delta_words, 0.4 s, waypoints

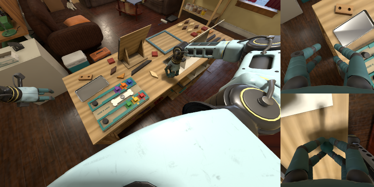R 231 565 474, 0 100 0, 49 0 -87, 7, tips 20 -12 129, 19 11 129, -19 7 128, -19 -9 128. L -495 439 226, -7 91 42, 99 0 17, 32, tips 19 24 131, 19 -23 131, -19 -24 131, -19 24 131. Base. Camera 605, 0 88 48, 100 0 0

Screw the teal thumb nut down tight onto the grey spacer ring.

R left 97 up 40 near 55 ccw 18 close 7t498515492i500477487m500481489r500520489 L right 0 open 1t500500500i500500500m500499500r500501500 B500500500
